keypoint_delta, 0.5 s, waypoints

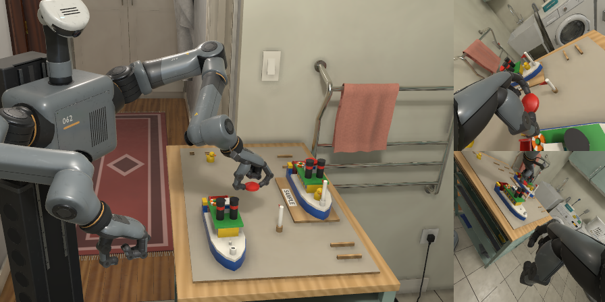R -186 658 842, 0 100 0, 85 0 53, 18, tips 17 22 108, 26 70 109, 6 44 75, -13 41 67. L 99 700 1250, 1 100 0, -88 1 -48, 24, tips 17 -19 108, 26 -73 109, 6 -45 66, -13 -42 58. Base. Camera 1711, 2 42 91, 100 -4 0

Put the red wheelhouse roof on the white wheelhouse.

R500500500496501497504501502t500500500i500500500m500500500r500500499 L424507464514500505485500495t501496499i500504499m500500500r500500500
